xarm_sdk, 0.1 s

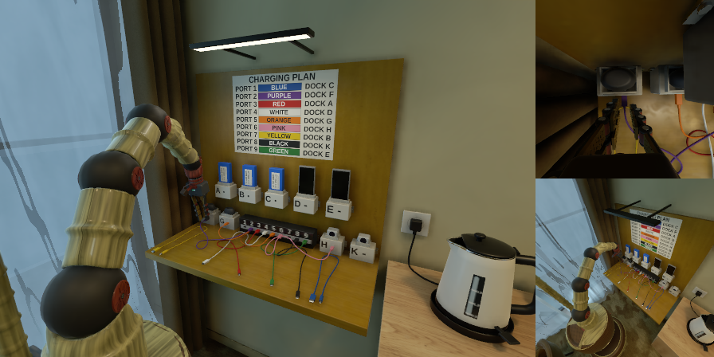R 726 315 60, 19 0 -98, -1 -100 0, 20. Base. Camera -181 -457 552, 87 42 -26, 43 -90 0
arm.set_servo_cartesian([726.1, 315.1, 59.9, 179.9, -11.0, -0.4])
arm.set_gripper_position(130)
base.move(0.0, 0.0, 0.0)

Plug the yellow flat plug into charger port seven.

arm.set_servo_cartesian([706.1, 315.3, 91.8, 179.9, -11.1, -0.4])
